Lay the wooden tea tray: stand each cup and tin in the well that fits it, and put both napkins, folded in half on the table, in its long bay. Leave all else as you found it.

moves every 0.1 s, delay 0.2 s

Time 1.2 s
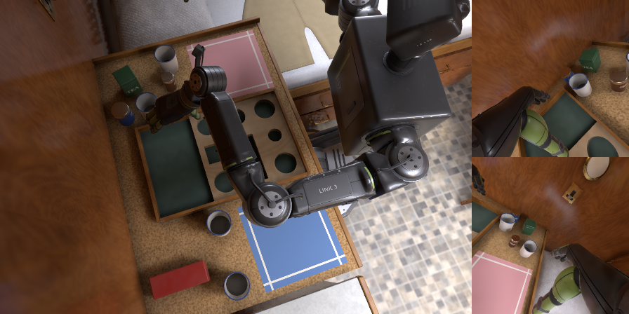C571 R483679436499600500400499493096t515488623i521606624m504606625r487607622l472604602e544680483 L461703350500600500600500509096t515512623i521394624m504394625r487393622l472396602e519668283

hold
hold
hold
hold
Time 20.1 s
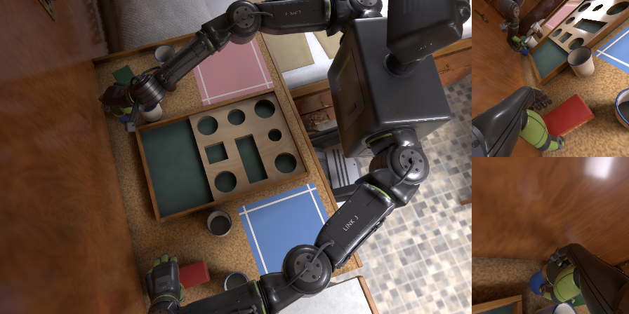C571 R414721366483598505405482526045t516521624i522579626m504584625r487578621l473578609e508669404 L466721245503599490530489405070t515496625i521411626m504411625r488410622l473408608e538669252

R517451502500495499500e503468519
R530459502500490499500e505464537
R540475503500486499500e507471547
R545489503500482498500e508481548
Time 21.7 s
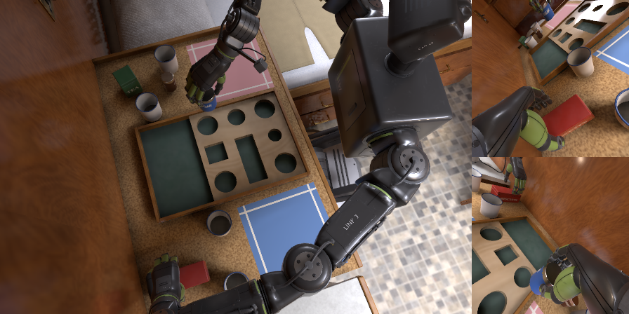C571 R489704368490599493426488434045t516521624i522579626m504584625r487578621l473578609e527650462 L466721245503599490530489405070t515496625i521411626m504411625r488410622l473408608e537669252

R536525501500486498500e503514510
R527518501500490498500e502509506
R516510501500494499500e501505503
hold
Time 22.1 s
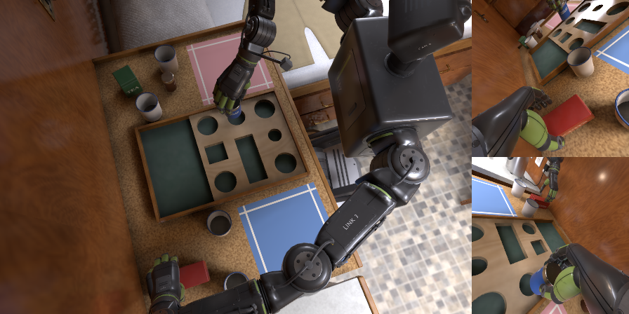C571 R504715368494599492441490420045t516521624i522579626m504584625r487578621l473578609e528656467 L466721245503599490530489405070t515496625i521411626m504411625r488410622l473408608e537669253

hold
hold
hold
hold
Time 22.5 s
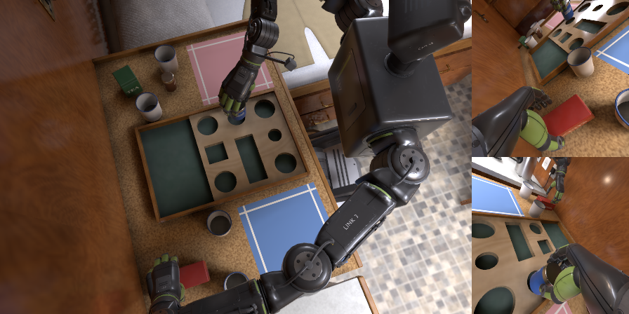C571 R506716368494600492443490419045t516521624i522579626m504584625r487578621l473578609e528656467 L466721245503599490530489405070t515496625i521411626m504411625r488410622l473408608e537669253

R501499500
hold
R500499500
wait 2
R501499501499500501500 L502499501
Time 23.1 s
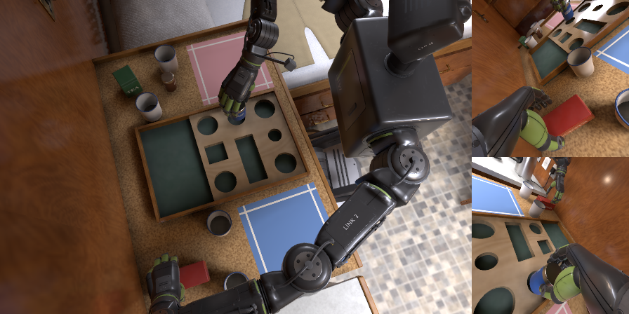C571 R505716367494600492443490419045t516521624i522579626m504584625r487578621l473578609e528656467 L466721245503599490530489405070t515496625i521411626m504411625r488410622l473408608e537669253

R501500500499500502500 L502501501500500499500
R501502499499500502500 L503504501
R501503499498500502500 L503505502
R501503499498500503500 L503504501
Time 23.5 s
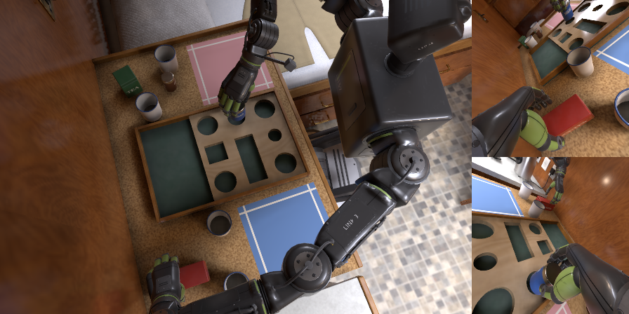C571 R505716367493599491443488419045t516521624i522579626m504584625r487578621l473578609e528657467 L466722245503599490530489405070t515496625i521411626m504411625r488410622l473408608e537670253

R501502499498500503500 L503504501
R501503499 L502504501
R501503500 L501504501
R501503501 L501504501
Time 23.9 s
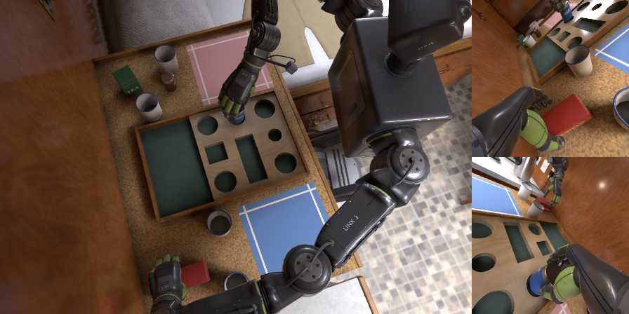C571 R505718366489599489443484419045t516521624i522579626m504584625r487578621l473578609e527660467 L467724245504599490530489405070t515496625i521411626m504411625r488410622l473408608e538671252

R501503501 L502504501
R501503501 L502504501
R501503501 L502504501
R501503501 L501504501
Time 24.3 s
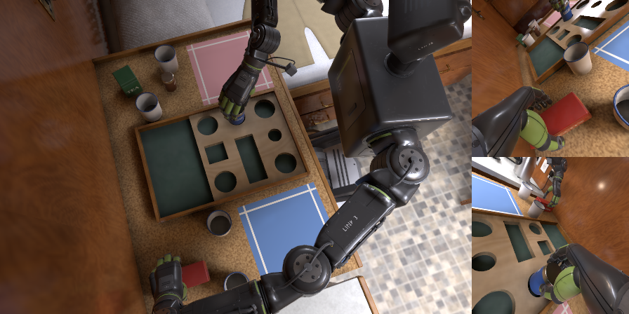C571 R505720366489599488443484419045t516521624i522579626m504584625r487578621l473578609e527661467 L467727245504599490530489405070t515496625i521411626m504411625r488410622l473408608e538672252

R501503501 L501504501
R501503501 L501504501
R501503501 L502504501
R501502500 L502504501
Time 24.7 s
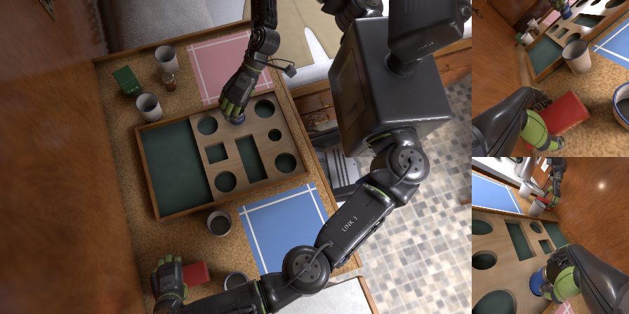C571 R505722366489599489443484419045t516521624i522579626m504584625r487578621l473578609e527663467 L467729245504599490530489405070t515496625i521411626m504411625r488410622l473408608e538673252

R501502500 L501505501
R501503501 L501504501
R501504501
R501504501 L502499501
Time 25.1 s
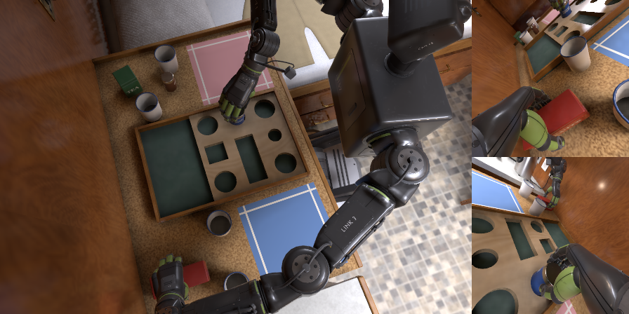C571 R505724366489599489443485419045t516521624i522579626m504584625r487578621l473578609e526664467 L467732245504599490530489405070t515496625i521411626m504411625r488410622l473408608e538675252

R501498501
hold
hold
hold
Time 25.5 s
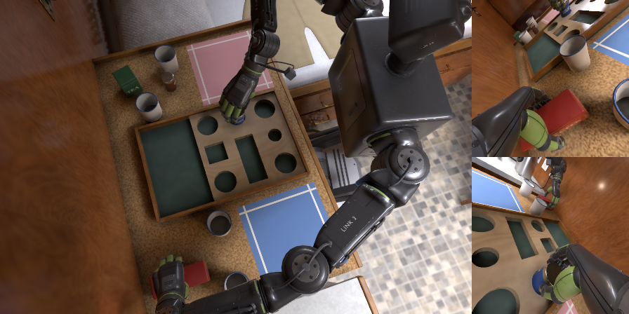C571 R505724366489599488443484419045t516521624i522578626m504583625r487578621l473578609e526664467 L467732245504599490530489405070t515496625i521411626m504411625r488410622l473408608e538675252

L501498501
hold
R501499500t499515497i498492499m500495500 Lt500497500i500502500m500504500r500504500l500504501
Rt500506499i499497500m500498500r500499500 Lt500496500i500504500m500505500r500505500l500507501
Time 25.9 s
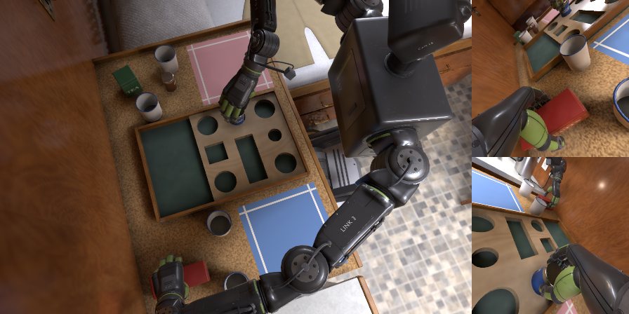C571 R505724366489599489443485419045t516521624i522578626m504583625r487578621l473578609e526664467 L467732245504599490530489405070t515496625i521411626m504411625r488410622l473408608e538675252

Rt500499500i500501500m500501500r500501500l500501500 Lt500496500m500505500r500505500l500507501
Rt500497500i501503500m500503500r500503500l500503500 Lt500496500i500504500m500505500r500505500l500505500
R501499501t500496500i501505500m500505500r500505500l500505500 Lt500496500i500504500m500505500r500505500l500504500
Rt500487500i500509500m500509500r500509500l500509500 Lt500496500i500504500m500505500r500505500l500504500
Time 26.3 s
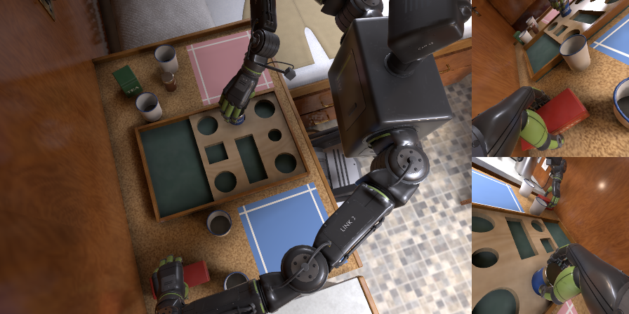C571 R505724366489599489443484419049t516518625i521580626m504585625r487579621l473580610e526664467 L467732245504599490530489405061t515492625i521415626m504416625r488416622l473416609e538675252

Ri499506500m500504500r500507500l500508500 Lt500496500i500504500m500500499r500505500l499504500
Rt500492500m500498500 Lt500496500i500505500m500499500r500505500l500504500
L502498501t500501500i500505500r500500499l500504500
Lt500495500i500502500m500502500r500501500l500501500
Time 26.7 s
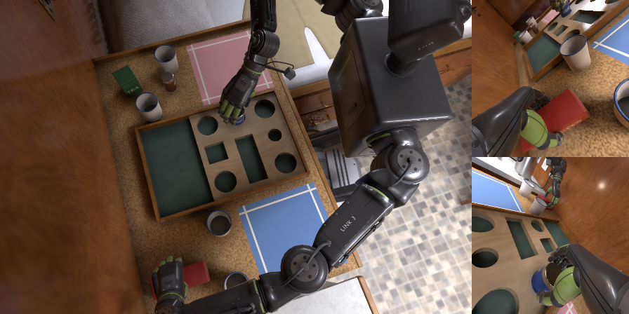C571 R505724366489599488443484419067t515507625i521587626m504590626r487588621l473588609e526664467 L467732245504599490530489405055t515489625i521419626m504418625r488421622l472422609e537675252

Lt500487498i500504499m500504499r500501500
Lt501479497i500507499m500506499r500502500l500499500
Li500509499r500503500
Rl500502499 Lt500481497i500512498m500507499l500501500
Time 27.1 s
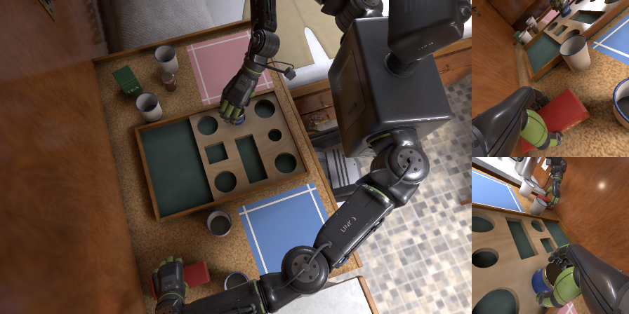C571 R505724366489599489443484419066t515506625i521587626m504587626r487588621l473588610e526664467 L467732245504599490530489405052t516487624i521420625m504420625r487420622l472422609e538675252

R501498501
R501490501 Li500511499
R501480501l499503499 L501497501m500506499l500501500
R499472502
R494470505
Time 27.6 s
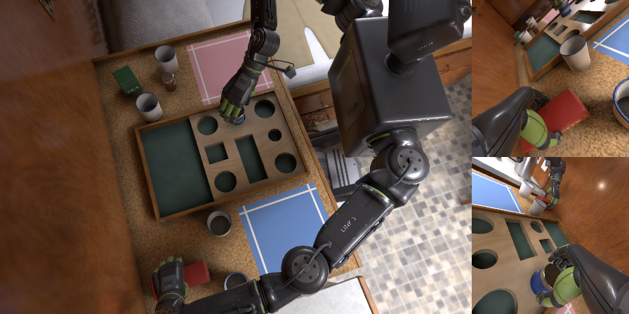C571 R505720366489599488443484419066t515506625i521587626m504587626r487588621l474586610e527662467 L467732245504599490530489405051t516487624i521420625m504420625r487421622l472422609e538675252

R482476512501500499500
R469486519502500498500 L501496502
R459494525503500497500e507495506 L501488502
R454498528503500497500e503499503 L501478502
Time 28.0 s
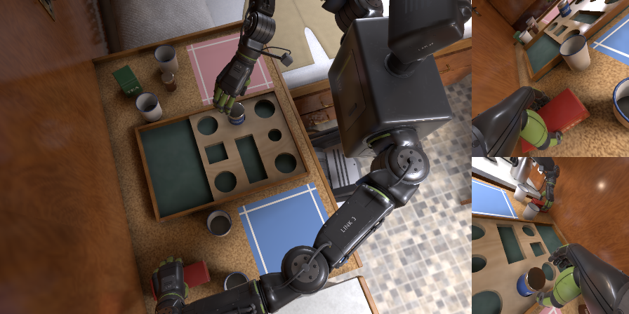C571 R497710371490599490443486419066t515506625i521587626m504587626r487588621l473587610e531656470 L467732245504599490530489405051t516487624i521420625m504420625r487421622l472423609e538675252

R453499529502500498500e500503501 L502464501
R454500529502500498500 L503453502
R455501528503500498500 L506450510500497500500
R456502527503499498500 L511455519500493500500
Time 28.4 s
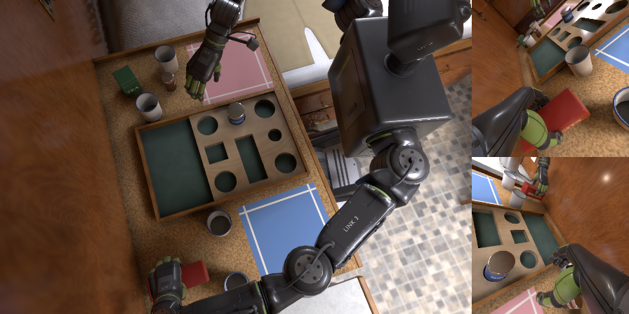C571 R476710383495600494442492419066t515506625i521587626m504587626r487588621l473587610e531657471 L467718245503599490530489405051t516487624i521420625m504420625r487421622l472423609e538668252

R461505523503499498500 L515468525500488500500
R468509519502500499500 L518483530500484501500e535489475
R472511517502500499500 L520492532501482501500t499481497r500504499l501502500e534492478
R476510515502500499500 L523495538501480501500e531494482
